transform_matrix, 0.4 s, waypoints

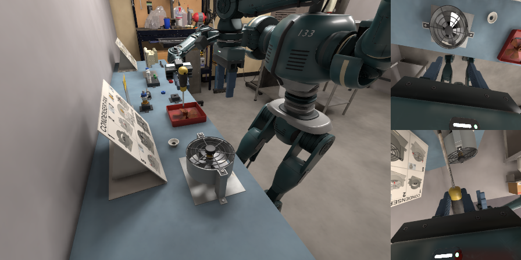R 469 -143 262, 18 92 -35, -98 20 2, 26. L 412 60 310, 0 0 -100, -18 -98 0, 62. Base. Camera 711 490 508, -35 -75 -56, -91 43 0
right matrix: -0.088 -0.979 0.182 0.469 -0.335 0.201 0.921 -0.143 -0.938 0.020 -0.345 0.262; gripper: 0.026
left matrix: 0.984 -0.178 -0.002 0.412 -0.178 -0.984 0.005 0.060 -0.003 -0.004 -1.000 0.310; gripper: 0.062
base: 0.000 0.000 0.000

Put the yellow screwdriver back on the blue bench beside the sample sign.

right matrix: -0.087 -0.979 0.182 0.469 -0.334 0.201 0.921 -0.142 -0.938 0.020 -0.345 0.262; gripper: 0.000
left matrix: 0.984 -0.178 -0.002 0.412 -0.178 -0.984 0.005 0.060 -0.002 -0.005 -1.000 0.309
base: -0.015 -0.056 0.077
